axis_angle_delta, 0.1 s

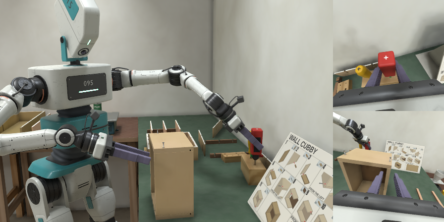R 568 -120 219, 66 67 -34, 71 -70 0, 40. L 730 402 159, 58 40 -71, 57 -83 0, 42. Base. Camera 1258 -879 577, -61 77 -20, 79 62 -2

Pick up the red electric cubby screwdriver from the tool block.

right position: 1.4 1.4 -0.7
left position: 0.1 0.0 2.5; rotation: -0.97 -0.18 0.17 0.1; gripper: 3.2
base: 0.0 0.0 0.0
